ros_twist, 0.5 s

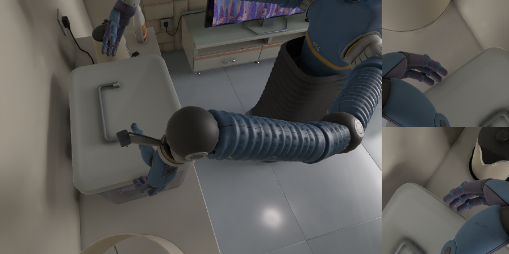R 1052 84 1128, 44 73 -52, 27 -66 -70, 116, tips 15 -27 139, 23 111 142, 6 111 142, -10 112 138. L 1022 485 1127, 38 -72 -58, -13 -67 73, 116, tips 15 27 139, 23 -111 142, 6 -110 143, -10 -111 138. Camera 978 763 1660, -16 -51 -84, -96 26 2

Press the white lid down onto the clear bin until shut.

right_twist: {linear: {x: 0.000, y: 0.060, z: -0.024}, angular: {x: 0.00, y: 0.00, z: 0.00}}
right_gripper: {position: 0.116}
right_thumb: {thumb_x: 0.000, thumb_y: 0.000, thumb_z: 0.000}
right_index: {index_x: 0.000, index_y: 0.000, index_z: 0.000}
right_middle: {middle_x: 0.000, middle_y: 0.000, middle_z: 0.000}
right_ring: {ring_x: 0.000, ring_y: 0.000, ring_z: 0.000}
left_twist: {linear: {x: 0.003, y: -0.062, z: -0.025}, angular: {x: 0.00, y: 0.00, z: 0.00}}
left_gripper: {position: 0.116}
left_thumb: {thumb_x: 0.000, thumb_y: 0.000, thumb_z: 0.000}
left_index: {index_x: 0.000, index_y: 0.000, index_z: 0.000}
left_middle: {middle_x: 0.000, middle_y: 0.000, middle_z: 0.000}
left_ring: {ring_x: 0.000, ring_y: 0.000, ring_z: 0.000}
